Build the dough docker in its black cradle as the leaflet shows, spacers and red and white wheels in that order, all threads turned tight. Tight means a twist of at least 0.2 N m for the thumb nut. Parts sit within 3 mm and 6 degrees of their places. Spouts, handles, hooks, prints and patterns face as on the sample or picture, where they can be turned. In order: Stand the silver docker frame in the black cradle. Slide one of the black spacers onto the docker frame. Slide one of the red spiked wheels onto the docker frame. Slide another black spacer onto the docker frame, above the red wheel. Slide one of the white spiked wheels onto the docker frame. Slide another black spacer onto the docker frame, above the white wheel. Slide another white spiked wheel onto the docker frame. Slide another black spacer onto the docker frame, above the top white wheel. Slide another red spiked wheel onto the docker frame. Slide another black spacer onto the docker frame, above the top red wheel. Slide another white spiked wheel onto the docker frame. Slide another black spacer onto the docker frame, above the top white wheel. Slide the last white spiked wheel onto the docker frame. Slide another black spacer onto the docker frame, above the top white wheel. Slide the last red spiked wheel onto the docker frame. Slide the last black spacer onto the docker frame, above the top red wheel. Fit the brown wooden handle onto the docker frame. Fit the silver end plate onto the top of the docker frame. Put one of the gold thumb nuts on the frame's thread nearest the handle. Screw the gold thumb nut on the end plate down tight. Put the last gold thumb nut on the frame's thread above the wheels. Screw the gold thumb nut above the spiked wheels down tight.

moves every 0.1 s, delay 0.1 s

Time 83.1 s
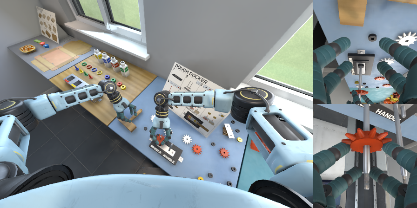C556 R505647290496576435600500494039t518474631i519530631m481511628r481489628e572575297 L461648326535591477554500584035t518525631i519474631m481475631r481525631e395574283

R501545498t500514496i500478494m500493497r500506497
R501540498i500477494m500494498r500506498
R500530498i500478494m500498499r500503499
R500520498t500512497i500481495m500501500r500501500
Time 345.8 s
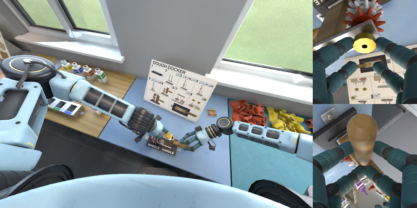C556 R537653290421557477475436427020t518480631i519516631m481506630r481495631e621574258 L503632302526593525432500573024t519520631i519479631m481482631r481519631e419553304

L500500497500524500500t500494498i500513496m500509497r500491497
L501500495500546500500t500493497i500514495m500510496r500490496
L501499493500562500500t500492498i500514496m500508497r500491497
L500499493500568500500e499477498
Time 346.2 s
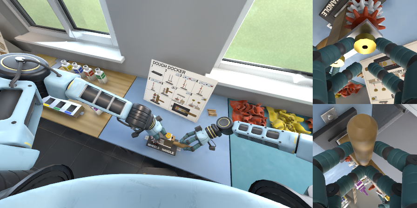C556 R537653290421557477475436427020t518480631i519516631m481506630r481495631e621574258 L503632300533594511469500595021t519519630i519481631m481491627r481510627e415549303

L500499493500570500500r500498500e505484501
L499499494500571499500m500501500
L497499494500571499500
L495499493499571499500
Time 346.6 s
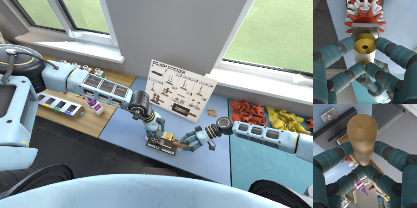C556 R537653290421557477475436427020t518480631i519516631m481506630r481495631e620574258 L503632298530594482551500586021t519519631i519481631m481493627r481508627e418547304

L494499494499571500500
L493499495499571500500
L493499496499571500500
L492500498500570500500
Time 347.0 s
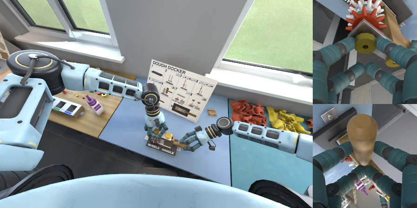C556 R537653289421557477475436427020t518480631i519517631m481506630r481495631e621574257 L500632296506593465598501517021t519519631i519482631m481493627r481508627e427552306

L492500499500570500500
L492499501500570500500e535498504
L493499502500570500500e533495502
L494500504500570500500e531491500
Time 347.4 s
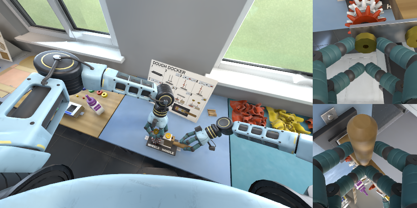C556 R537654289421557477475436427020t518480631i519517631m481506630r481495631e620575257 L497632296477593472578500437021t519519631i519482631m481493627r481508627e439552308

Re501500500 L495500505500570500500
L496499506500570501500
L497499506500570501500
L499500506500570500500
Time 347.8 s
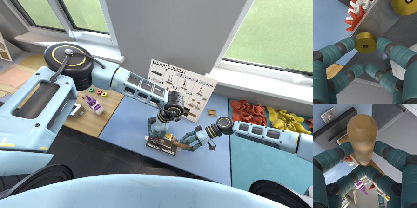C556 R537653290421557477475436427020t518480631i519517631m481506630r481495631e620574258 L496632299464593499504500400021t519519631i519482631m481493627r481508627e447547308

L500500506500570500500
L501500506500570500500
L502499505500570500500
L504499504500570500500t500493498i500509497
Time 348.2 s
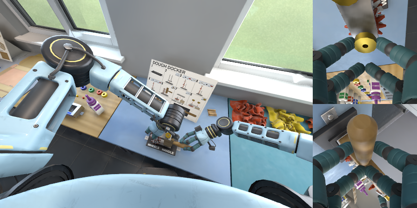C556 R537653290421557477475436427020t518480631i519517631m481506630r481495631e620574258 L497632302475593526427500431021t519519631i519482631m481493627r481508627e447542307

L505500502500571500500t500498499i500503499
L504500501500563500500t500502500i500499500m500499500r500501500
L500499499500523500500t500504500i500498500m500497500r500503500
L496499499500478500500t500506501i500496500m500494501r500506501
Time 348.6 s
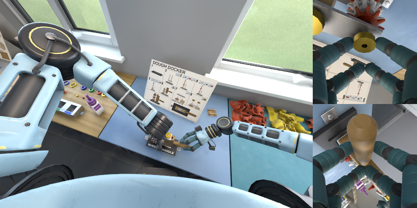C556 R537653290421557477475436427020t518480631i519517631m481506630r481495631e621574258 L499632304497593536400500493026t519521631i519478631m481492627r481509627e443537307

L495500497500446499500t500505500i500495499m500487502r500513502
L494500496500433499500m500487503r500513503
L494499494500430500500i500498500m500489503r500511503
L494498493500429500500m500493502r500507502
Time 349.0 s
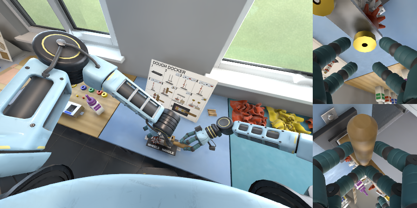C556 R537653290421557477475436427020t518480631i519517631m481506630r481495631e620574258 L497632302475593525429500429035t519525631i519474631m481479630r481522630e447543307

L496496492500430500500
L497495491500430500500
L498496492501430500500m500498500
L500497492501430500500r500501500e487508501
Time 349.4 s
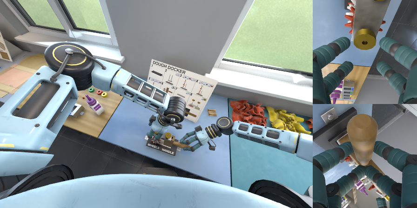C556 R537653290421557477475436427020t518480631i519517631m481506630r481495631e620574258 L496630299465593497507500400035t519526631i519474631m481475631r481525631e446548308

L501499492500430500500
L503499493500430500500
L504499494500430500500
L505500495500430500500
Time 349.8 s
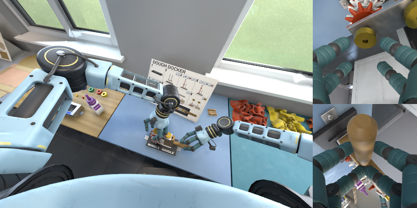C556 R537652289421557477475436427020t518480631i519517631m481506630r481495631e621574257 L497629296478594472580500440035t519526631i519474631m481474631r481526631e438550308

L505500497500430500500
L506500498500430500500e464499495
Re498497503 L506499500500430499500e465494493
L506499501500430499500
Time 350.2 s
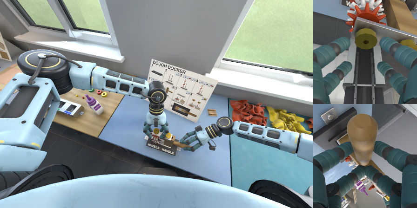C556 R537654289421557477475436427020t518480631i519517631m481506630r481495631e621574258 L500631296507594466598500521035t519526631i519474631m481474631r481526631e426551306

L505500502500430499500
L505499503500429499500
L504499505500429499500
L503499505499430499500
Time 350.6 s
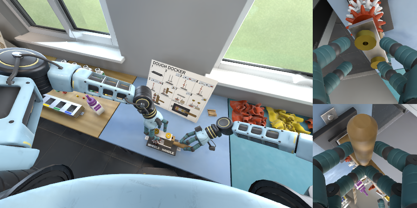C556 R537654289421557477475436427020t518480631i519517631m481506630r481495631e621574258 L503631298531594484548499588035t519526631i519474631m481474631r481526631e417547303

L501500505499430499500e497492498
L500502505499430499500t499496500i500505500m500504500r500495500
L498504505500429499500
L498504505500433499500t500496500i500505500r500495500
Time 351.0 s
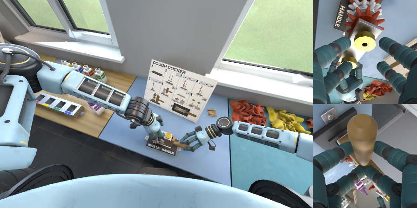C556 R537653290421557477475436427020t518480631i519517631m481506630r481495631e621574258 L503631301533594512467500594029t518523631i519477631m481477631r481523631e416547303

L498502504501452499500t500496500i500505500m500504500r500495500
L499500502501475499500t500496500i500505500r500495500
Lt500496501i500500499m500504501
L500500500t500500501i500502499m500499500r500499500
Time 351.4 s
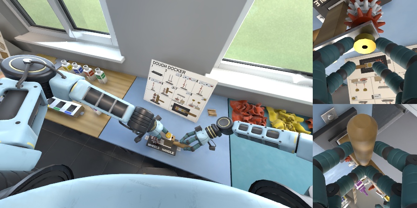C556 R537653290421557477475436427020t518480631i519517631m481506630r481495631e621574258 L502632302526593525431500572024t519520631i519479632m481480631r481517631e419553304

Lt500497499i500508498m500504499r500495499
L500500499500503500500t500494497i500513496m500509497r500491496
L501500497500523500500t500492496i500515495m500512496r500488495
L501500496500546500500t500492497m500509497
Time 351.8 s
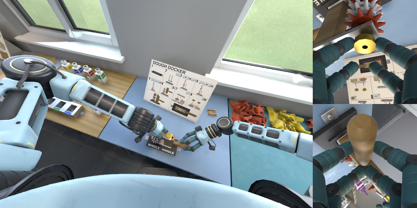C556 R537653290421557477475436427020t518480631i519517631m481506630r481495631e621574258 L503632302527593523437500578022t519519631i519481631m481487629r481510628e418553304

L501500494500562500500t500491497i500515495m500506498
L501499494500568500500r500498500e498477498
L501499493500570499500m500501500e503485500
L500499494500570499500
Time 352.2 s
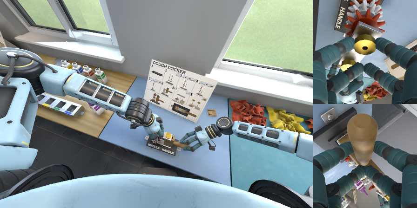C556 R537654290421557477475436427020t518480631i519517631m481506630r481495631e621574258 L503633299534594497510500600021t519519630i519481631m481492627r481506627e416546303

L498499493500570499500
L496499493499570499500
L495499494499571500500
L494499494499571500500
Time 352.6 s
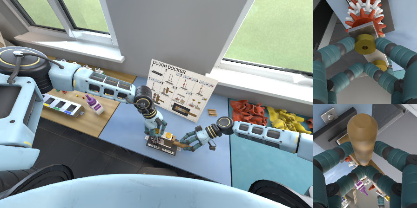C556 R537653289421557477475436427020t518480631i519517631m481506630r481495631e621574258 L502632297520594472581500559021t519519630i519481631m481491628r481506627e421549305

L493499495500571500500
L493499497500570499500e535503507
L492499499500570500500
L492499501500570500500
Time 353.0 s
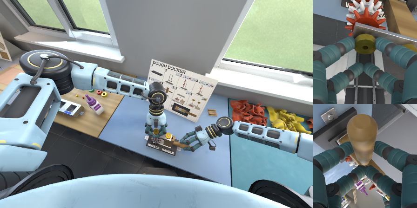C556 R537653289421557477475436427020t518480631i519517631m481506630r481495631e621574258 L499632296492594466597500478021t519519630i519481631m481491628r481506627e433551307

L493499503500570500500
L494499504500570500500i500513496
L494499505500570500500
L495499506500570501500e521489499
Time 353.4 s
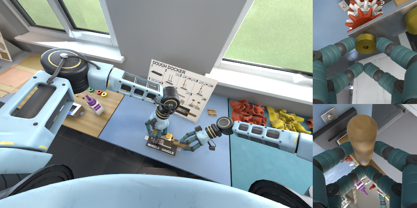C556 R537653289421557477475436427020t518480631i519517631m481506630r481495631e620574258 L496632298469594483547500412021t519520631i519482631m481491628r481506627e443551308

L496499506500570501500e519486498
L498500507501570500500
L499500507500569500500
L500499506500569500500
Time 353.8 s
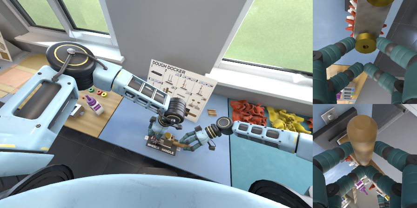C556 R537653290421557477475436427020t518480631i519517631m481506630r481495631e620574258 L496632301467593513465500406022t519520631i519482631m481491628r481506627e447546308

L501499505500570500500
L502499505501570500500t499493498i500510497
L504499504501570500500t500498500i500504499
L503500502500562500500t500502500i500500499m500499500r500501500
